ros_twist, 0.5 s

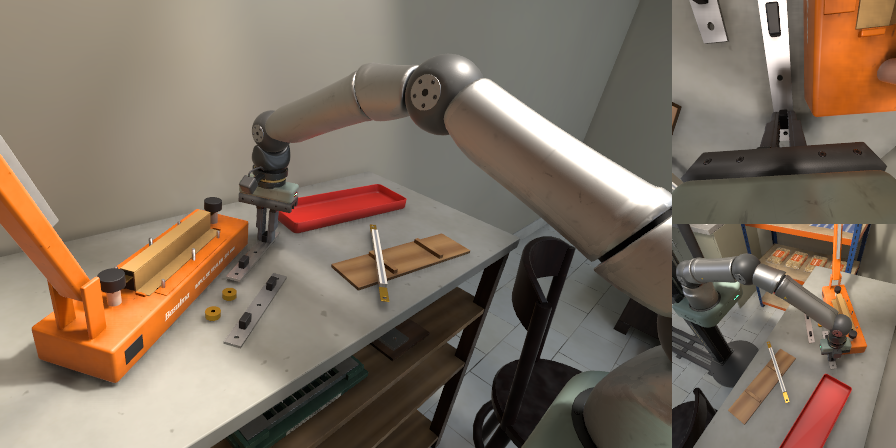R 733 -6 24, 0 0 -100, 85 52 0, 11. Base. Camera 107 484 465, 59 -67 -45, -70 -71 13

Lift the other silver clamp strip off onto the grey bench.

twist: {linear: {x: 0.000, y: 0.000, z: -0.009}, angular: {x: 0.00, y: 0.00, z: 0.00}}
gripper: {position: 0.022}
cmd_vel: {linear: {x: 0.000, y: 0.000}, angular: {z: 0.000}}
